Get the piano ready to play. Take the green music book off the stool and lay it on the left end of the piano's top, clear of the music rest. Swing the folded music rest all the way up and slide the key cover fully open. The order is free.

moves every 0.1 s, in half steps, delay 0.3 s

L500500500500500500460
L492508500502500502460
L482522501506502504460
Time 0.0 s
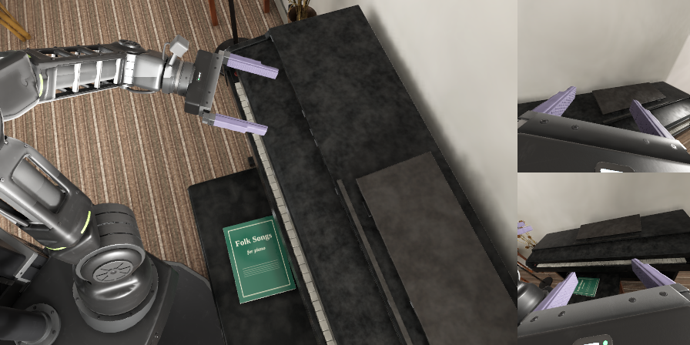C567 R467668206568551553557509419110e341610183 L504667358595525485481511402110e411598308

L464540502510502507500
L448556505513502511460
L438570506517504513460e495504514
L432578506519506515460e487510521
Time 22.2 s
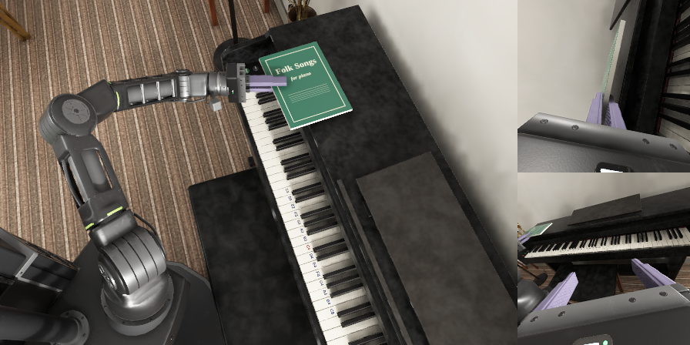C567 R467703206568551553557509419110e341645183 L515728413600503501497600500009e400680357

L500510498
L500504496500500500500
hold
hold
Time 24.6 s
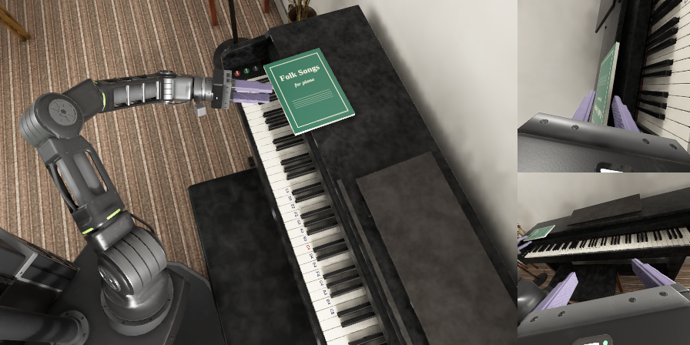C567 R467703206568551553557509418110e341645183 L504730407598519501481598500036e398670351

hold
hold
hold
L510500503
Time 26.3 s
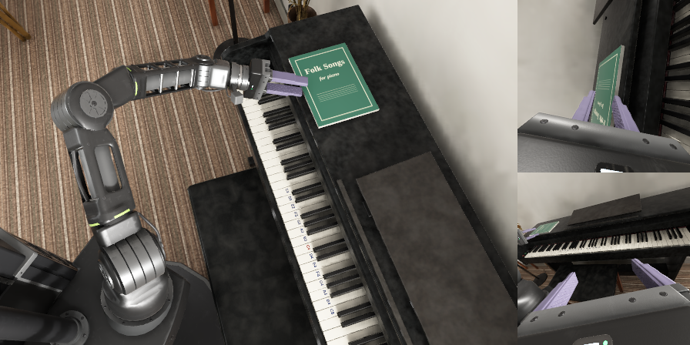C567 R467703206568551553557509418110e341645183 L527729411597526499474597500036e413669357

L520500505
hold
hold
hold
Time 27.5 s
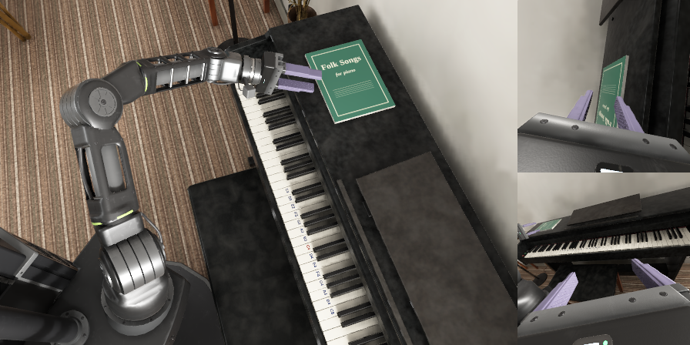C567 R467703206568551553557509418110e341645183 L533721409596527497473596501050e418664355

L567470422502522504533
L567472422502522506500
L567472422502520506500
L567472422502520504500
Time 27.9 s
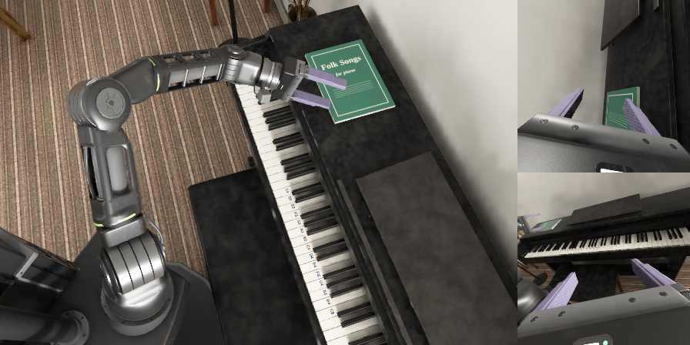C567 R467703206568551553557509418110e341645183 L546715393594530483471596506086e426659353

L565472424502522504500
L564474426502522504500
L564486436500516502500
L563500450498512498500e550526509
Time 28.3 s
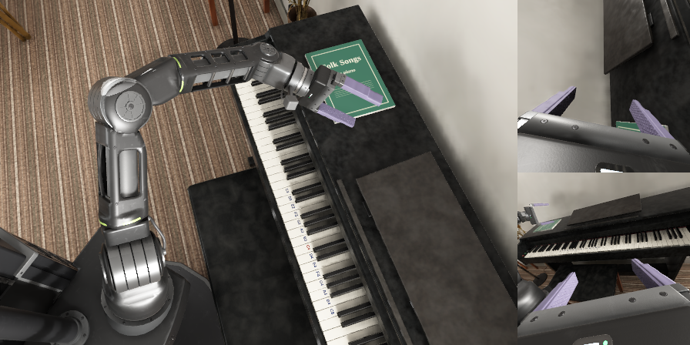C567 R467703206568551553557509418110e341645183 L561709376589534468468594511110e437656352

L558518467498508496500
L551530481498504494500
L544538495496502492500
L542540500496500492500
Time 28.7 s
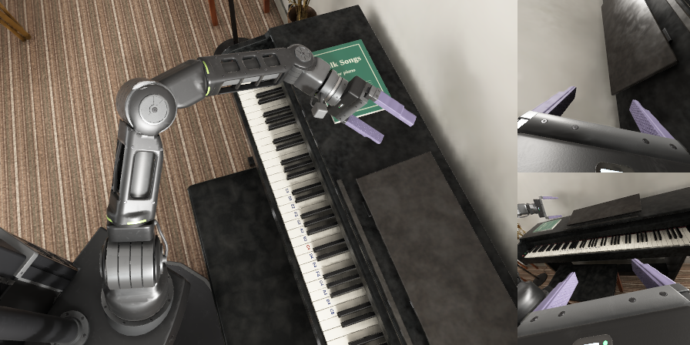C567 R467704206568551553557509418110e341645183 L576707363583535457469594516110e448660353

L534534500496500494500
L524524499498498496500
L512510499
L502500500500500498500
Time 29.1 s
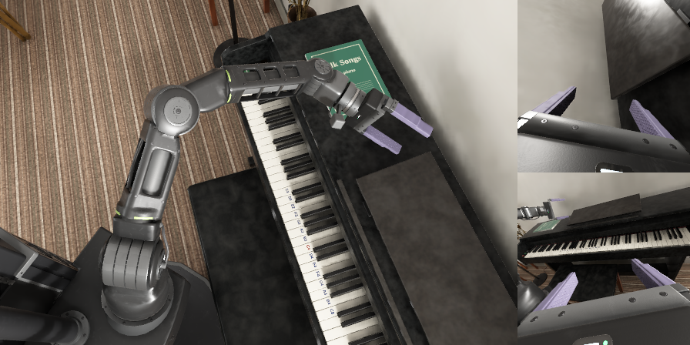C567 R467703206568551553557509418110e341645183 L586715360584529454474596514110e456672358

hold
hold
L500498498
hold
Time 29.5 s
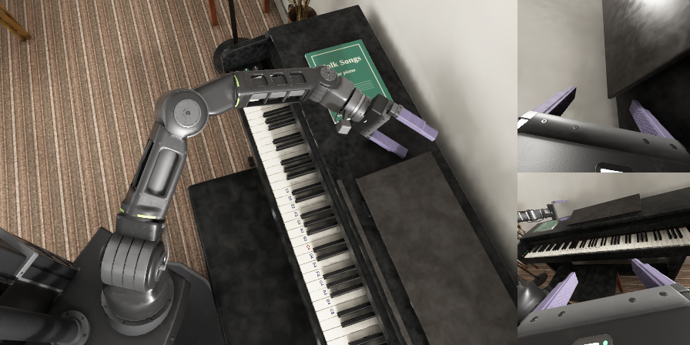C567 R467703206568551553557509418110e341645183 L590718360584527453476596513110e458676359

L504498492
L515500485
L523502477
L525500475
L525498475
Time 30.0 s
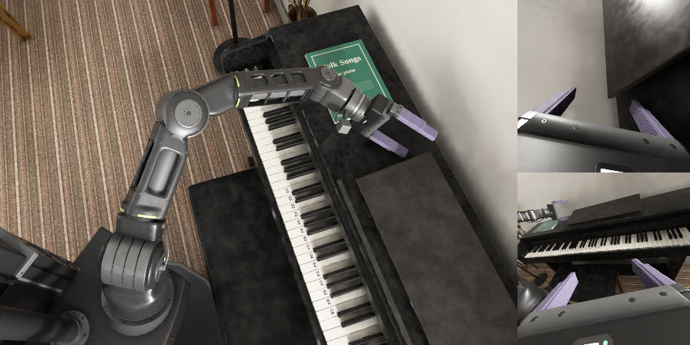C567 R467703206568551553557509418110e341645183 L590718360584527453476596513110e459677359

L525496477
L515482479
L497460486500502500500
L483444489500504500500
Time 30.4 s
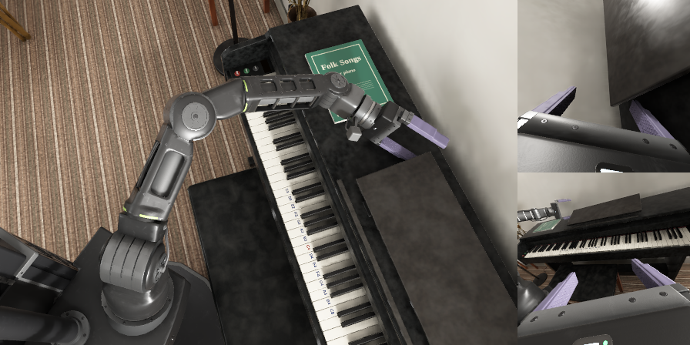C567 R467704206568551553557509418110e341645183 L596719355584527453476596513110e463678358

L471432486500506500500e483454485
L461428482500508500500e479450483
L455434479498510500500e475454484
L449440477498510502500e471456486
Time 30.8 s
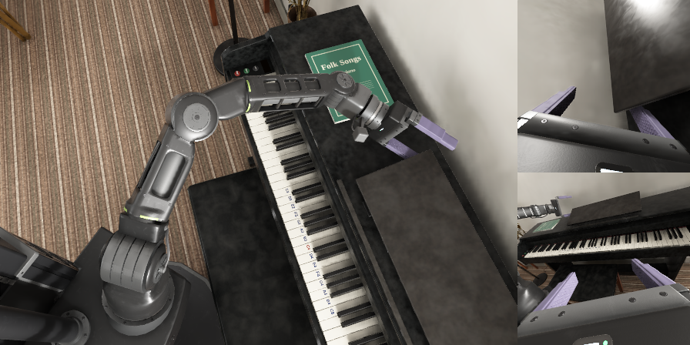C567 R467704206568551553557509419110e341645183 L597713352584527452477596513110e463675357

L443446475498510502500e465454484
L441456475498508502500e463456482
L441464476498508502500
L449474479
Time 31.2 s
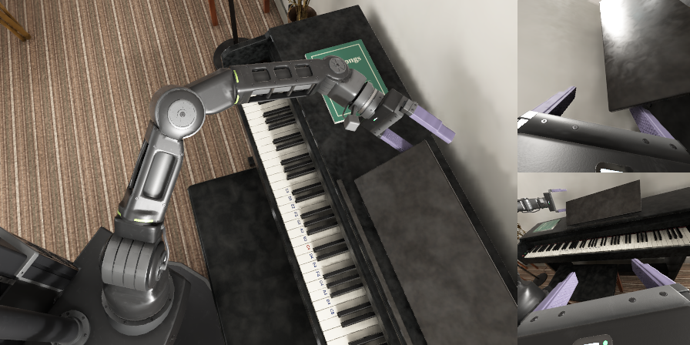C567 R467703206568551553557509419110e341645183 L590700350581527448478596515110e457665354

L461484482
L469490484
L471492484498502504500
L477494487
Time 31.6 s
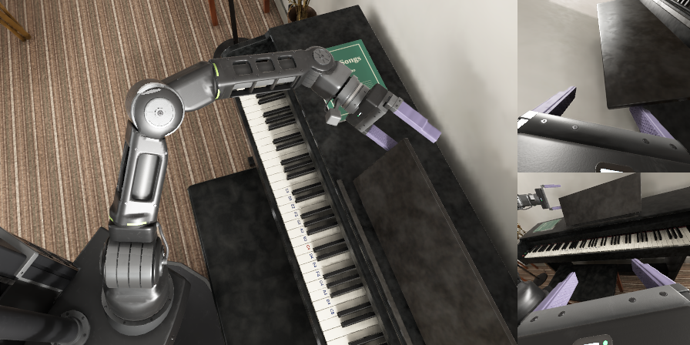C567 R467704206568551553557509419110e341645183 L579692346579526444479596516110e450657350

hold
L483496489
hold
hold
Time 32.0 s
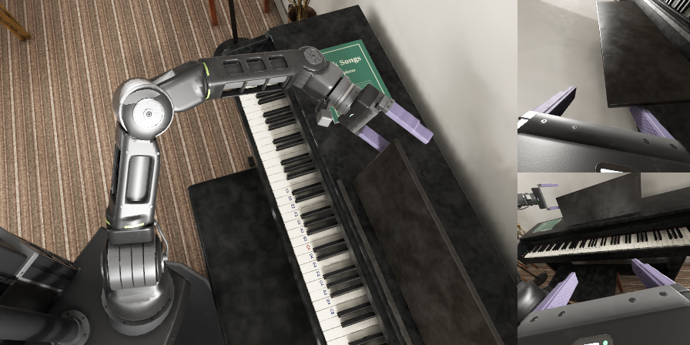C567 R467704206568551553557509418110e341645183 L575691345579527445480596517110e446653348

L492500500
L495500512
L480496531
L463488546
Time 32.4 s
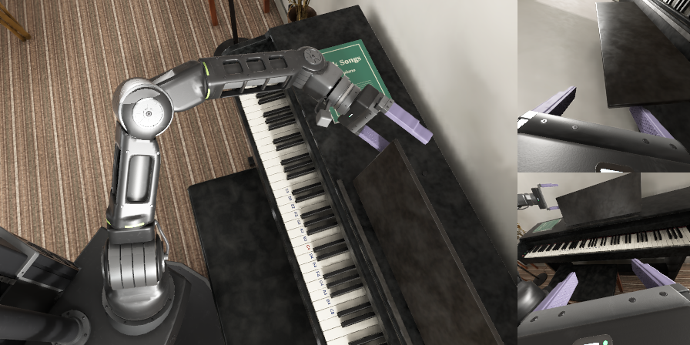C567 R467704206568551553557509418110e341645183 L575691345579526444481596518110e446653348

L449484553
L439478554e476492497
L433476552e474490494
L431474546e474490494
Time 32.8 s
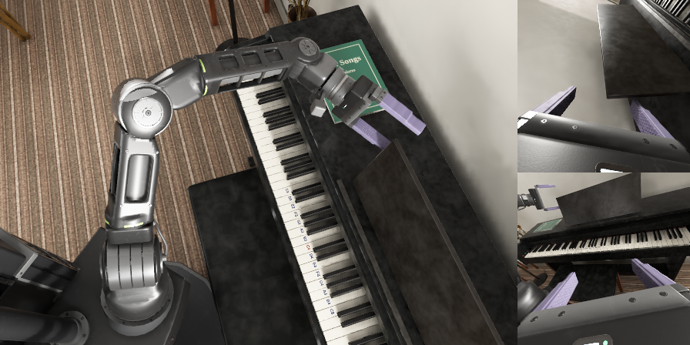C567 R467704206568551553557509419110e341645183 L571690350578527443478596516110e445655349

L434472524e469484488
L442472501e461482486
L457476487e460490492
L471484488e468498500
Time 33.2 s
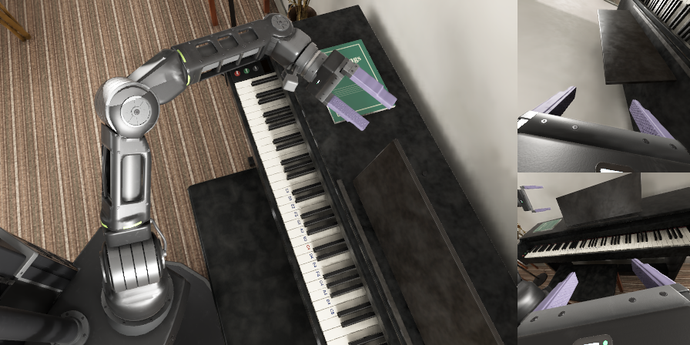C567 R467704206568551553557509419110e341645183 L557685362578527444478596516110e439652348

L484492493
hold
L500498498
hold
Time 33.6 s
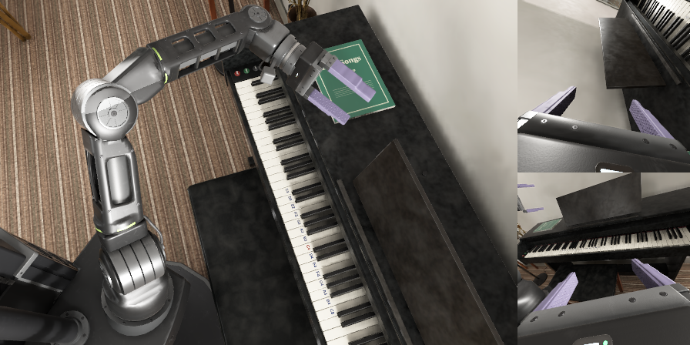C567 R467703206568551553557509419110e341645183 L547680362578527444478596516110e431649345

hold
hold
hold
hold
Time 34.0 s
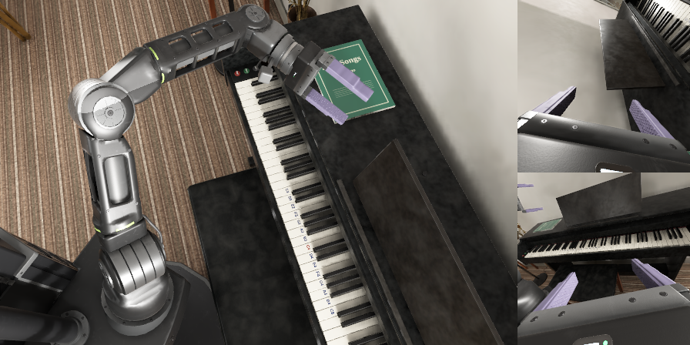C567 R467703206568551553557509418110e341645183 L546680362578527443478596516110e430649345

hold
hold
hold
hold
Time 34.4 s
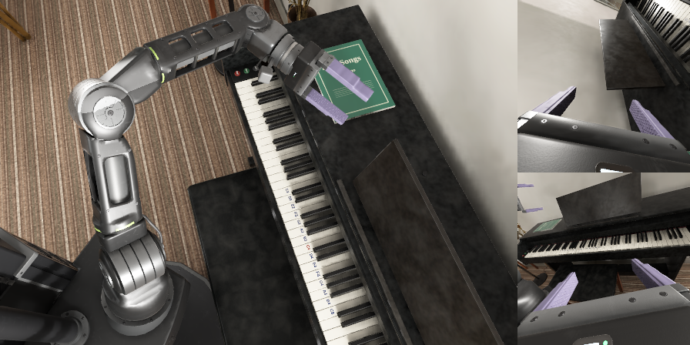C567 R467703206568551553557509418110e341645183 L546680362578527443478596516110e430649345

hold
hold
hold
hold
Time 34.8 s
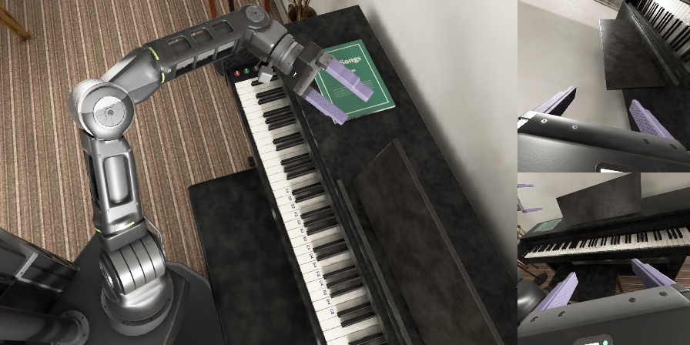C567 R467703206568551553557509418110e341645183 L546680362578527443478596516110e430649345

done
